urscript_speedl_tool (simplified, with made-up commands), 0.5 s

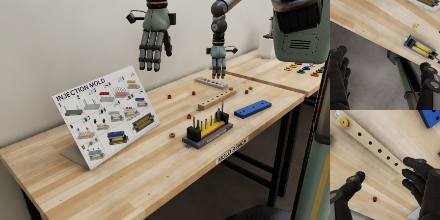R 250 490 1385, -1 100 -3, -1 -3 -100, 68, tips 0 -46 145, 23 40 147, 0 39 146, -23 40 147. L -25 242 839, 0 100 0, 38 0 92, 126, tips 0 76 145, 23 -74 147, 0 -74 147, -23 -74 147. Base. Camera 655, -2 45 89, 100 4 0

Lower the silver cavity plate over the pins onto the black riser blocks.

right: speedl(in_tool([0.005, -0.235, -0.006, 0.01, -0.01, 0.69]), a=5)
right: rq_move(120)
right: set_thumb([0.000, 0.004, 0.000])
right: set_index([0.000, 0.000, -0.001])
right: set_middle([0.000, 0.001, 0.000])
right: set_ring([0.000, 0.001, 0.000])
left: speedl(in_tool([0.000, 0.001, 0.000, 0.00, 0.00, 0.00]), a=5)
left: rq_move(0)
left: set_thumb([0.000, 0.000, 0.000])
left: set_index([0.000, 0.000, 0.000])
left: set_middle([0.000, 0.000, 0.000])
left: set_ring([0.000, 0.000, 0.000])
set_base([0.000, 0.000, 0.000])
